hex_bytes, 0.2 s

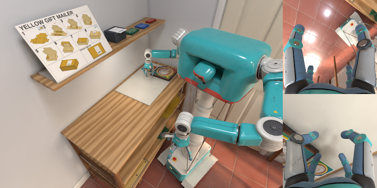R 29 879 1293, -1 100 1, -87 -1 50, 67, tips 0 -40 123, 40 0 123, 0 40 123, -40 0 123. L 158 755 421, 0 100 0, -64 0 77, 126, tips 0 73 123, 73 0 123, 0 -73 123, -73 0 123. Base. Camera 1797, -3 66 75, 100 5 0

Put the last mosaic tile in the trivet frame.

84585080380F8107C1778800800800800800800800800800800800800800800800800800800000800800800800800800800800800800800800800800800
